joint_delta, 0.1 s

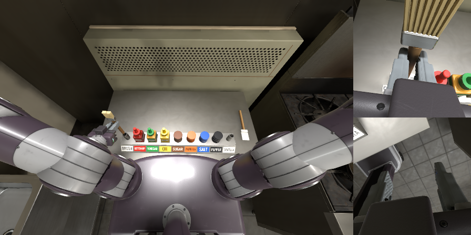R joints 68 10 22 123 0 25 -53, 166 -457 1071, 0 0 -100, -26 -97 0, 62. L joints 69 0 50 138 -71 -62 -8, 303 298 1102, 86 -10 -50, -10 -99 1, 14. Torso joints 829. Base. Head 0 60. Camera 6 0 1688, 50 0 -87, 0 -100 0

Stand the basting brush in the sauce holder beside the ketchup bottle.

R500504497503500496500500 L497500507493501501504486 T501 B500500500
